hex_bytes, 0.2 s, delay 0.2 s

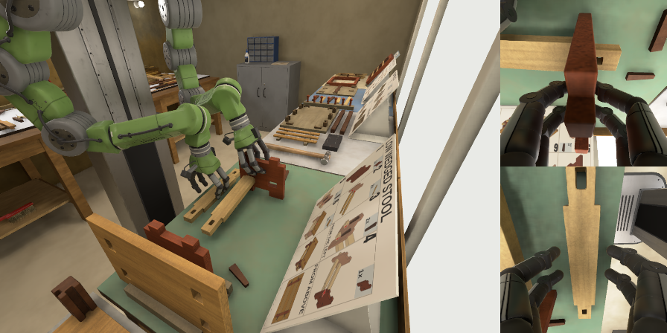R -147 448 596, 5 99 10, -89 0 47, 60, tips 19 -38 146, 18 38 147, -18 38 147, -18 -38 146. L 19 388 618, 37 91 -20, 49 0 87, 11, tips 19 12 146, 18 -14 146, -18 -14 145, -18 13 145. Base. Camera 485, -2 52 85, 100 4 0

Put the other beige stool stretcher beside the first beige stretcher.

8037F88357F78057F585D800800800800800800800800800800800800800800800800800800FF9800800800800800800800800800800800800800800800
